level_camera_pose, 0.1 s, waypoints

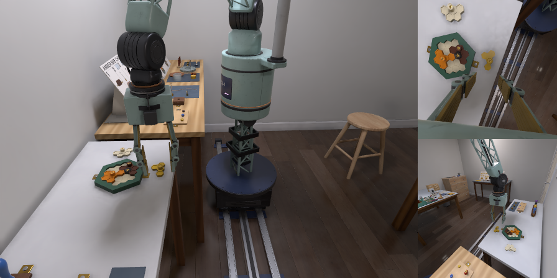R -162 451 601, 0 100 0, 98 0 20, 70. Base. Camera 1316, -1 51 86, 100 1 0
R460613400500600500598500520070 B500500500

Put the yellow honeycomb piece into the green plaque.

R458612403500600500598500520070
